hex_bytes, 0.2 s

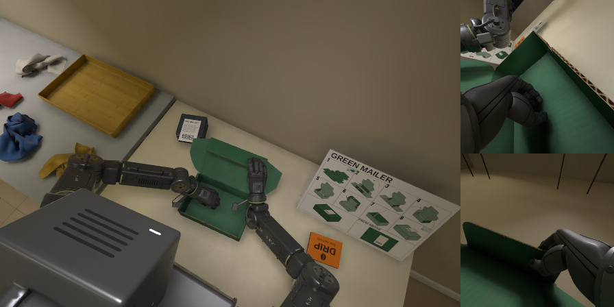R 76 830 402, -11 15 98, 7 -99 16, 0, tips 15 35 103, 17 45 105, 1 44 106, -12 43 103, -25 43 93. L -80 1020 295, 1 100 0, -96 1 28, 18, tips 13 -24 104, 18 -54 105, 3 -55 105, -10 -55 102, -23 -56 92. Base. Camera 1036, 1 89 46, 100 -1 0

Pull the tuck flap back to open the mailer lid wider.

82483D7D0858805830FFF80480E7FE80780C80D800800800800800800800800800800800800800800800B5880080080080080080080080F7FF800800800800800800800800800
